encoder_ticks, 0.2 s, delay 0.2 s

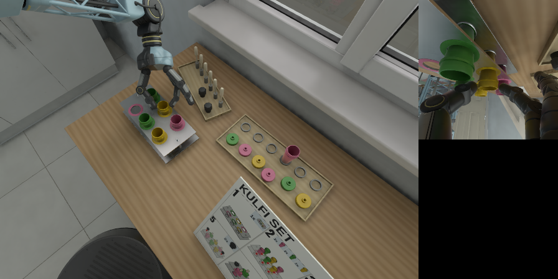R joints -25 79 -41 61 17 89 51, 742 -11 99, -60 -39 -70, 53 -85 1, 41, tips 0 -33 176, 30 95 176, 0 31 178, -30 98 175. Torso joints 624. Base. Camera 422 -352 689, 39 20 -90, 43 -90 -2
1759,2948,1585,2740,2237,3064,2627,41,0,-33,176,30,95,176,0,31,178,-30,98,175,624,0,0,2048

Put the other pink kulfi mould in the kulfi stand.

1768,2861,1572,2814,2215,3033,2506,53,0,-40,176,30,122,159,0,37,178,-30,122,159,624,0,0,2048
